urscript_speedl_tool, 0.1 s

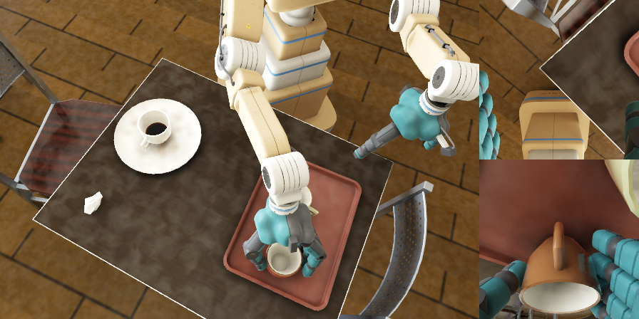R 138 845 147, 10 90 -43, 98 -1 19, 73, tips 0 -49 180, 43 49 183, 14 49 183, -14 49 183, -43 49 183. L 443 797 443, -1 100 4, -93 0 -37, 156, tips 0 97 180, 43 -93 183, 14 -93 183, -14 -93 183, -43 -93 183. Camera 1656, 4 90 43, 100 -5 0

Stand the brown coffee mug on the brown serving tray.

speedl(in_tool([0.005, -0.006, 0.012, 0.00, 0.00, 0.00]), a=5) # right
rq_move(161) # right
set_thumb([0.000, 0.000, 0.000]) # right
set_index([0.000, 0.000, 0.000]) # right
set_middle([0.000, 0.000, 0.000]) # right
set_ring([0.000, 0.000, 0.000]) # right
set_little([0.000, 0.000, 0.000]) # right
speedl(in_tool([0.000, 0.000, 0.000, 0.00, 0.00, 0.00]), a=5) # left
rq_move(0) # left
set_thumb([0.000, 0.000, 0.000]) # left
set_index([0.000, 0.000, 0.000]) # left
set_middle([0.000, 0.000, 0.000]) # left
set_ring([0.000, 0.000, 0.000]) # left
set_little([0.000, 0.000, 0.000]) # left
